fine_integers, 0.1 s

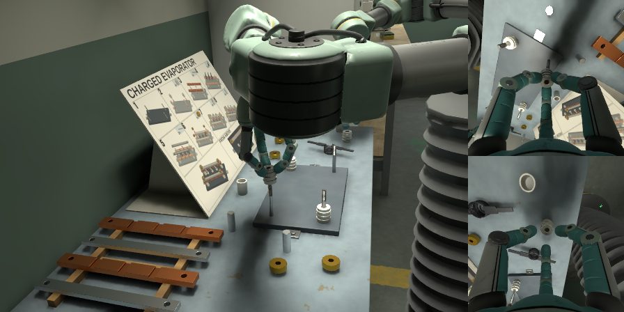R 449 -159 910, 0 -1 -100, -97 26 0, 35, tips 0 -26 146, 22 13 146, -22 13 147. L 434 289 967, -6 -4 -100, 26 96 -5, 17, tips 0 17 145, 13 -8 145, -14 -7 145. Base. Camera 77 886 1289, 54 -74 -39, -82 -56 -8
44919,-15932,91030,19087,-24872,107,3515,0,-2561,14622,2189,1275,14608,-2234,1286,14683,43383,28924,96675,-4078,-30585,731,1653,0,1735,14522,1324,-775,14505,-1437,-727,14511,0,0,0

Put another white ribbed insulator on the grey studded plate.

44888,-15927,91043,19091,-24874,105,3568,0,-2505,14615,2238,1298,14606,-2212,1272,14686,43346,28900,96168,-4076,-30582,726,156,0,-495,13248,-1376,926,12405,1422,1078,12308,0,0,0
